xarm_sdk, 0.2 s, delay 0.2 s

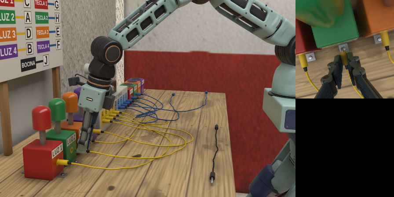R 651 245 856, 25 -1 -97, -6 -100 0, 12. Base. Camera 348 1149 1205, 13 -97 -22, -99 -14 1
arm.set_servo_cartesian([650.8, 245.5, 856.3, -179.8, -14.6, -3.7])
arm.set_gripper_position(76)
base.move(0.0, 0.0, 0.0)

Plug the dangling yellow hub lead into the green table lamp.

arm.set_servo_cartesian([666.3, 243.6, 857.3, -179.7, -14.6, -3.7])
arm.set_gripper_position(0)
